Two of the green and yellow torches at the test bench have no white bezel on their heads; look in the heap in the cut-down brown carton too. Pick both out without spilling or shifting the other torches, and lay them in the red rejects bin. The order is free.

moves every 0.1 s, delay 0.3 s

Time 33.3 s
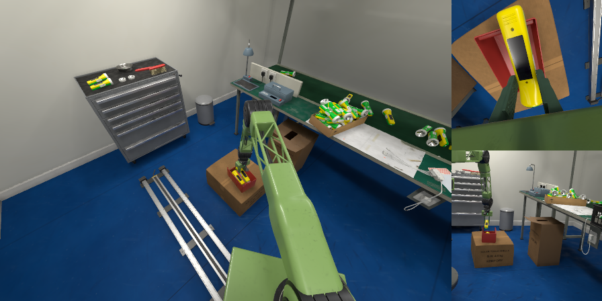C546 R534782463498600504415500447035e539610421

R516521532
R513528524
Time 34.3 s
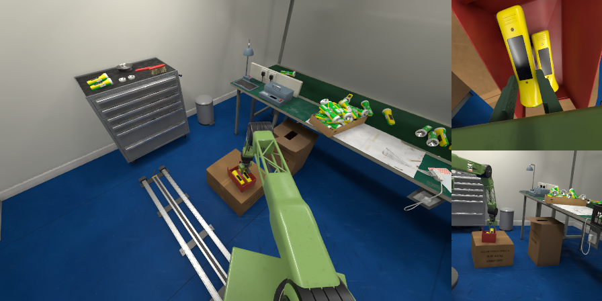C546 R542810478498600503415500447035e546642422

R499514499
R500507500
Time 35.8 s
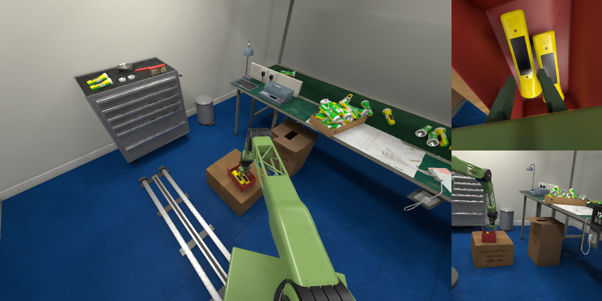C546 R542816477498600504415500447042e546652421

R500452498500500500522
R500450495
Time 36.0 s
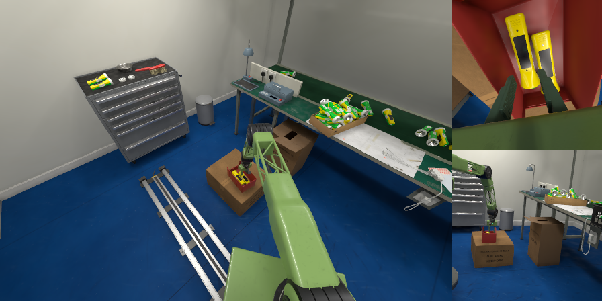C546 R542808477498600504415500447042e546645422

R500451491499500500540
R500452488499500500532
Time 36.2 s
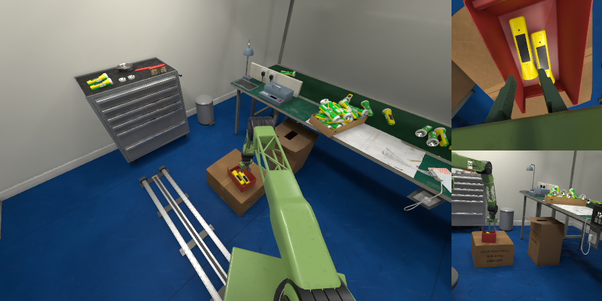C546 R542795477498600505415501447046e546629423

R501454487499500500532
R501462489
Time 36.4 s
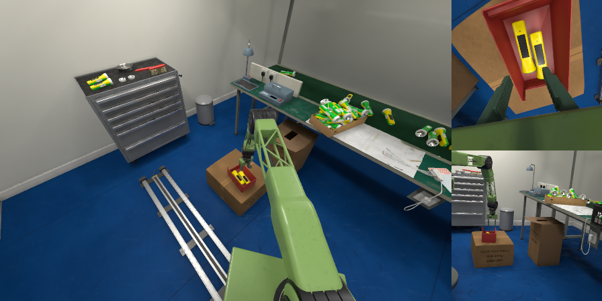C546 R542787476498600505415501447065e546623423

R500473492
R500486495
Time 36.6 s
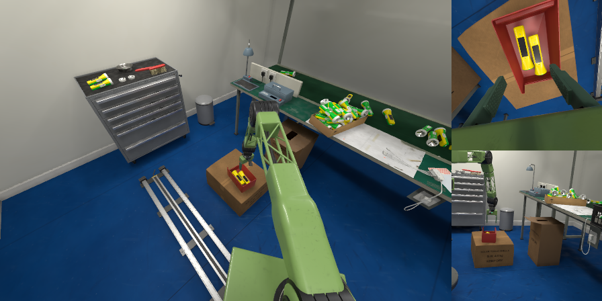C546 R542777473498600505415500447094e546611422

hold
hold
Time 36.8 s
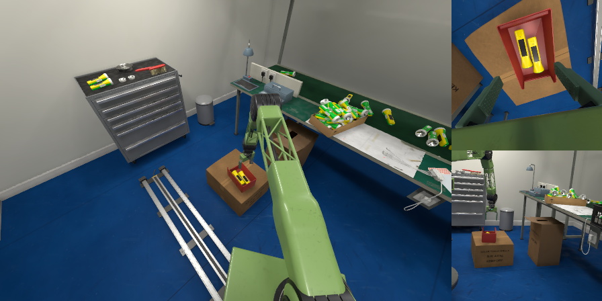C546 R542769471498600504415500447104e546602421

hold
hold
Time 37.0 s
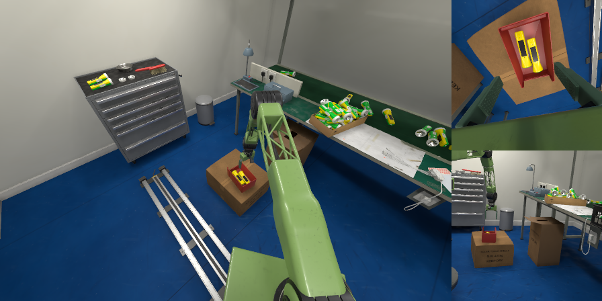C546 R542767470498600504415500447104e546598420

hold
hold
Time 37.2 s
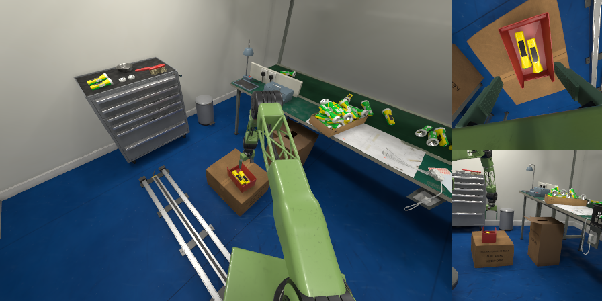C546 R542767470498600504415500447104e546598420

hold
hold
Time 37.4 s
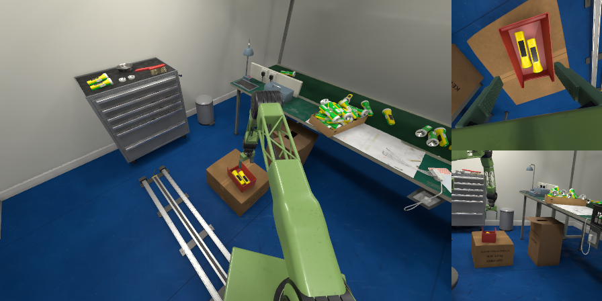C546 R542767470498600504415500447104e546598420

hold
hold
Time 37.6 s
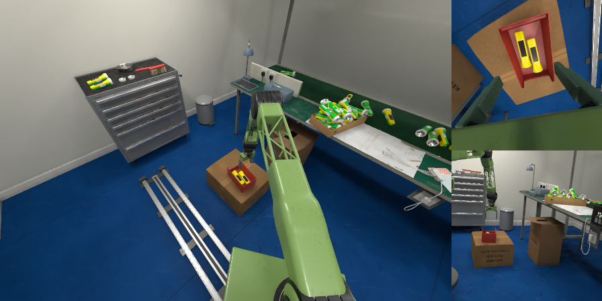C546 R542767470498600504415500447104e546598420

hold
hold
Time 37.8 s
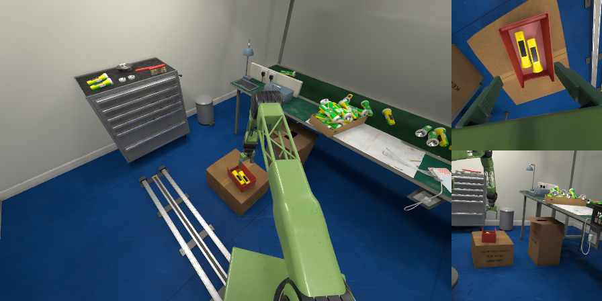C546 R542767470498600504415500447104e546598420

done
